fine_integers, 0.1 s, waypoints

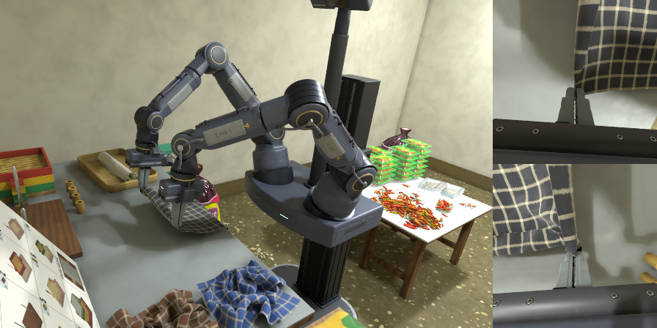R 546 -237 860, 14 1 -99, 99 1 14, 2. L 544 12 861, 14 0 -99, -99 -1 -14, 2. Base. Camera 904 759 1390, -57 -72 -39, -80 59 7
54575,-23662,85991,21413,21620,1576,183,54414,1208,86121,-21538,21383,-1519,199,0,0,0

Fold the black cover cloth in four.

56695,-23845,86159,21383,21619,1617,287,56635,1052,86293,-21473,21332,-1708,120,-11,53,1
